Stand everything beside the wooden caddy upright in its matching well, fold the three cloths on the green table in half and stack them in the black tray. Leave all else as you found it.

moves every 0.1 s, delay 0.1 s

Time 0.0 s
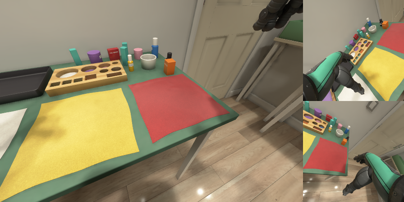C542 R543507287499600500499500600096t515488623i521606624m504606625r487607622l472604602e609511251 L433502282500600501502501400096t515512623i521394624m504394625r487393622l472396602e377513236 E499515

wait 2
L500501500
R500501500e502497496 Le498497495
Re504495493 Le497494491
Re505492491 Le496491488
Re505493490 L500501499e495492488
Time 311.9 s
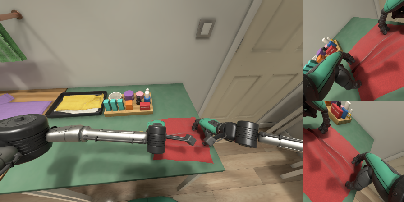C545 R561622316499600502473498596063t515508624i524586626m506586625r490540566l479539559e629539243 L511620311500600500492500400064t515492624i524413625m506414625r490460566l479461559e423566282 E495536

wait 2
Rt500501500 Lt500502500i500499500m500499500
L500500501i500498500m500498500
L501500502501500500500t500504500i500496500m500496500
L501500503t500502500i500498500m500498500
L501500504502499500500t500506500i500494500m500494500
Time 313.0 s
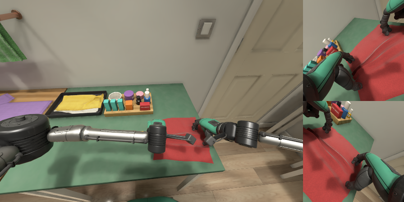C545 R561622315499600502473498596063t515508624i524586626m506586625r490540566l479539559e629539243 L512620313500600504492504400082t515502624i524405626m507405625r490460566l479461559e424566282 E495536

L501500504501500500500t500502500i500498500m500498500
Ri500501500m500499500 L501500503501500500500t500506500i500494500m500494500
Rt500505500i500498500m500497500r500500499l500500499
Rt501510499i499496500m500495499r500500497l500500497
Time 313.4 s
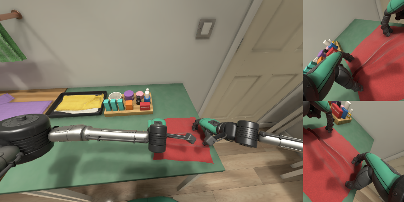C545 R562622315500600502473498596062t515508625i524586626m506585625r490540566l479539559e629539243 L512620315500600505493505400094t515508624i524398625m507399625r490460566l479461559e424566282 E495536

Rt501516499i499493500m500493499l501500497
Rt501514499r500500497
Rt500498500i501504500m500505501r500500502l500500502
Rt500496500l500500502 L500500501
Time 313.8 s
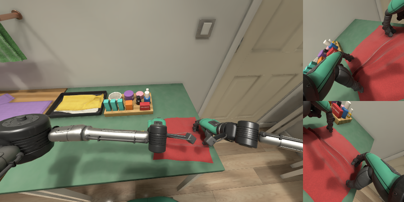C544 R560625315500600502473498596052t515512625i523580626m506579625r491540563l479539557e627542242 L510623315500600505492505400095t515508624i524398625m507398625r490460566l479461559e423569283 E495536

Rt500495500
Rt500496500m500502500l500500501
L500500500
L500501500
L500502500
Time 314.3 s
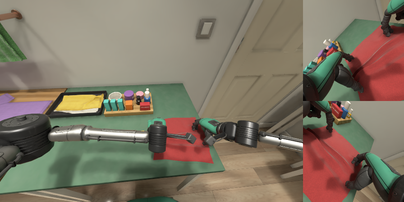C545 R562622316500600502473498596062t515508624i524586626m506585626r491540566l479539559e629539242 L512620315500600505493505400095t515508624i524398625m507398625r490460566l479461559e424566282 E495536

L500502500
Rt500497500 L500502500
L500502500
L500502500
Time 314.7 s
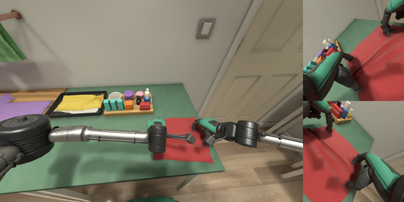C545 R562622316499600502473498596062t515508624i524586626m506586626r491540566l479539559e629539242 L512621315500600505493505400095t514508624i524398625m507398625r490460566l479461559e424566282 E495536

L500502500t501500500
L500502499
L501502497
L501502495t501500500
Rt500496500 L501502494
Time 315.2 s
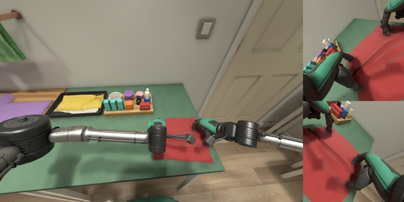C545 R562622316499600502473498596062t515508624i524586626m506586626r491540566l479539559e629539243 L512621314500600505493505400094t514507624i524398625m507398625r490460566l479461559e424567282 E495536

L501502494
L501502494t502504499
L501502493
L501502493t503506499
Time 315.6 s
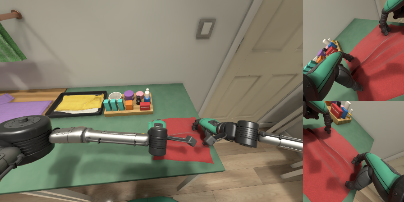C545 R562622316499600502473498596062t515508624i524586626m506586626r491540566l479539559e629539242 L512621313500600505493505400092t514505625i524398625m507398625r490460566l479461559e425567281 E495536

L501503493
L501502493t502505499
L501502493
Rt500496499 L501502493
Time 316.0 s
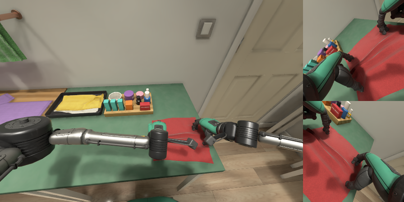C545 R562622316499600502473498596062t515508624i524586626m506586626r491540566l479539559e629539242 L512621310500600505493505400095t515508624i524398625m507398625r490460566l479461559e425568281 E495536

L501502493t502504498
L501502493
L501502494t502504499
hold
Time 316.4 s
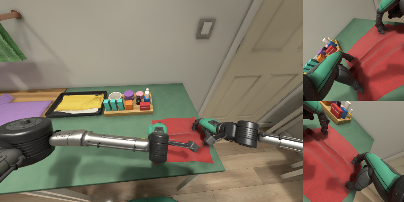C545 R561622316499600502473498596063t515508624i524586626m506586625r491540566l479539559e629539242 L512621308500600505493505400096t516510623i524398625m507398625r490460566l479461559e425568281 E495536

Lt501502500
Rt500497501 L500502498
Lt501502499
hold
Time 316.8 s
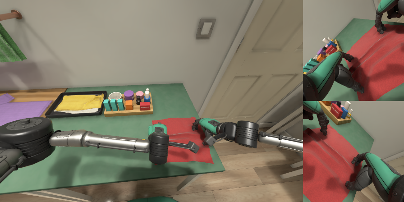C545 R561622316499600502473498596062t515508624i524586626m506586625r491540566l479539559e629539242 L512621308500600505493505400096t516510624i524398625m507398625r490460566l479461559e425568281 E495536

Lt500502500
hold
Lt500501500
hold
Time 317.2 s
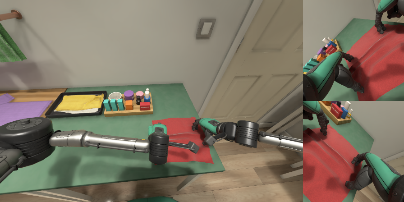C545 R562622316499600502473498596062t515508625i524586626m506586625r491540566l479539559e629539242 L512621308500600505493505400096t515509624i524398625m507398625r490460566l479461559e425568281 E495536

L500502497501500500500t500501500
L500503495
Rt499496500 L500503494
L500503494501500501500
L501503493
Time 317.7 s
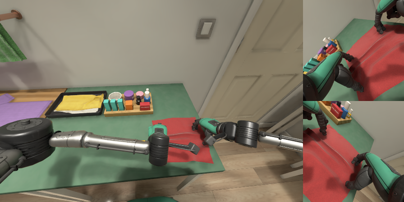C545 R561622316499600502473498596062t515508625i524586626m506586625r491540566l479539559e629539243 L513621307501600505493505400094t515506625i524398625m507398625r490460566l479461559e425569281 E495536

L501503493502500500500
L501504492t501506498
L500504492t502508498
L501504492t502510497
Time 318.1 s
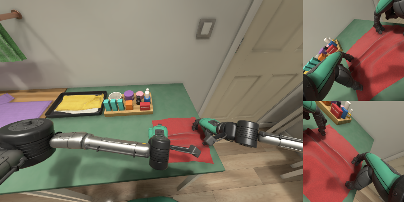C545 R561622316499600502473498596062t515508625i524586626m506586625r491540566l479539559e629539242 L513621306501600507493507400090t514503625i524398625m507398625r490460566l479461559e425569280 E495536

L501503493t503511497
L501503493501501500500
L501502494t503506498
L500502495501500500500t503504499
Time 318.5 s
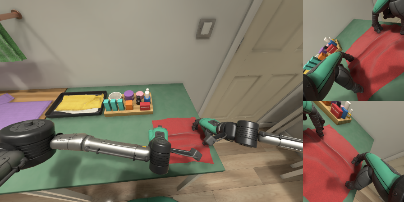C545 R561622316499600502473498596062t515508625i524586626m506586625r491540566l479539559e629539243 L513621304501600507493507401096t515509623i524398625m507398625r490460566l479461559e425570280 E495536

L500503497t503503499
Lt502502500
Lt503500500
Rt500496499 Lt503498501
Lt503497501
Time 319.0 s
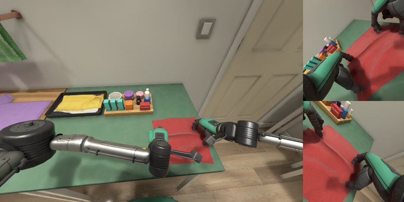C545 R561622316499600502473498596062t515508625i524586626m506586625r491540566l479539559e629539243 L513621303501600507493507401095t515508623i524398625m507398625r490460566l479461559e425570280 E495536

L500500500500500500500t503497501
hold
L501501500501500500500t503497501i500501500
L501500500t501497501
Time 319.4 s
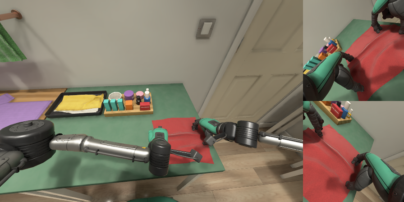C545 R561622316499600502473498596063t515508624i524586626m506586625r491540566l479539559e629539243 L513621303501600507493507400094t517507624i524398625m507398625r490460566l479461559e425570280 E495536

L501497500i500499500m500501500
Rt500497501 L500495502500500500500t499499501i499500500
L500493504499500501500t499499500i500501500
L499493507t498498500i500505500m500504500
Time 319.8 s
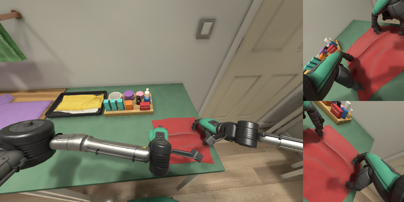C545 R561622316499600502473498596062t515508624i524586626m506586625r491540566l479539559e629539242 L513619303500600506492506400091t516505625i523399626m507399625r490460566l479461559e425569280 E495536

Rt500496500 L499495509498500500500i500504500m500505500
L498497510t499497500i500504500m500505500
L498498511498500500500i500504500m500505500
L499499510t500498500i500504500m500505500
